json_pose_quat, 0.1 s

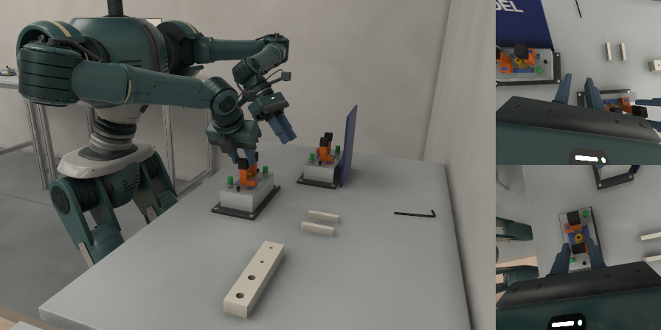R 422 -14 120, -6 57 -82, 99 12 1, 32. L 469 135 144, 64 -6 -76, -11 -99 -1, 26. Base. Camera 869 -778 438, -46 81 -35, 87 50 1
{"right": {"position": [0.422, -0.014, 0.120], "rotation": [0.218, -0.632, -0.715, -0.203], "gripper": 0.032}, "left": {"position": [0.469, 0.135, 0.144], "rotation": [0.016, 0.938, -0.052, 0.343], "gripper": 0.026}, "base": [0.000, 0.000, 0.000]}

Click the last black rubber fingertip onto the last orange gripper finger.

{"right": {"position": [0.424, -0.020, 0.137], "rotation": [0.216, -0.644, -0.704, -0.208]}}
